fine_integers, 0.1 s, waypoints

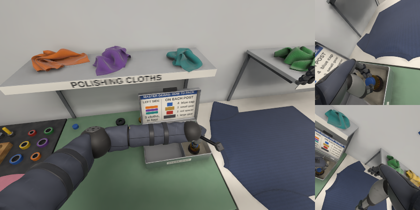R 428 -435 448, 0 0 -100, 100 0 0, 96, tips 15 -12 123, 21 106 124, 4 106 125, -13 107 122, -28 104 102. L 497 -189 92, 0 0 -100, -81 59 0, 21, tips 15 -28 124, 24 -61 126, 6 -66 125, -10 -40 63, -21 -39 57. Head 0 43. Camera 133 0 679, 73 0 -68, 0 -100 0
42803,-43546,44826,-22217,-22202,-7,9600,1494,-1204,12306,2111,10565,12424,395,10633,12532,-1254,10668,12163,-2815,10435,10223,49665,-18882,9174,-14232,27981,-27,2100,1524,-2767,12395,2370,-6116,12570,603,-6616,12491,-976,-4028,6294,-2100,-3942,5696,1,7498

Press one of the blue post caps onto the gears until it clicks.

42831,-43520,44822,-22214,-22203,-6,9600,1492,-1200,12307,2112,10562,12425,393,10631,12533,-1256,10666,12164,-2816,10434,10224,49681,-18836,9316,-14335,27984,-7,1677,1541,-3036,12405,2372,-5938,12471,605,-6592,12482,-978,-4105,6215,-2091,-4014,5622,-41,7476
